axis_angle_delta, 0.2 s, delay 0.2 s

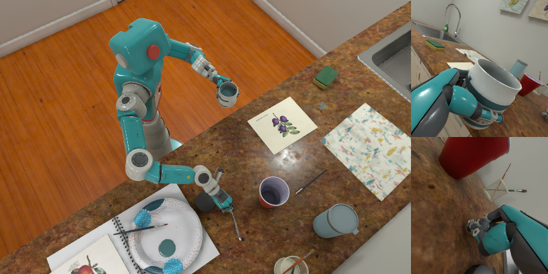R 431 -396 11, 25 -17 -95, 80 -52 30, 0, tips 14 29 53, 11 33 83, 4 29 50, -7 27 44, -15 26 40. L 368 -9 117, 32 -93 -19, -95 -32 0, 63, tips 9 8 81, 14 -69 82, 2 -67 84, -8 -68 81, -19 -69 67. Camera 391 -631 1028, -7 43 -90, 99 17 0

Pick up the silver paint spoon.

right position: -1.3 5.1 0.0; rotation: 0.08 0.11 -0.99 4.1; thumb: 0.0 0.0 0.0; index: 0.0 -0.3 0.0; middle: 0.0 -0.1 0.1; ring: 0.0 0.0 0.0; little: 0.0 0.0 0.0
left position: 0.0 0.0 0.0; gripper: 5.1; thumb: 0.2 -4.5 -0.4; index: 0.0 2.1 0.3; middle: 0.1 1.9 -0.1; ring: 0.0 1.3 0.2; little: 0.0 0.0 0.0
